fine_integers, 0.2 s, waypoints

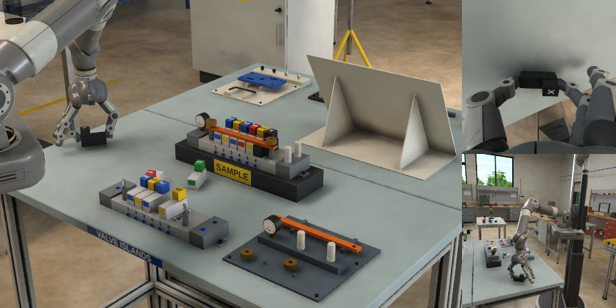R 438 531 42, 0 1 -100, -97 24 0, 68, tips 0 -49 176, 30 99 174, 0 42 178, -30 104 173. Base. Camera -142 -1549 938, 41 81 -42, 89 -46 -2
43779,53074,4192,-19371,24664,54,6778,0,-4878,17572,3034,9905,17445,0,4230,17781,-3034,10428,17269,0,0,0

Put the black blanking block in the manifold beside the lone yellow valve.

43773,53037,7095,-19372,24659,50,5297,0,-2941,17272,3034,9574,17536,0,1416,17155,-3034,10677,17104,-1,0,-4
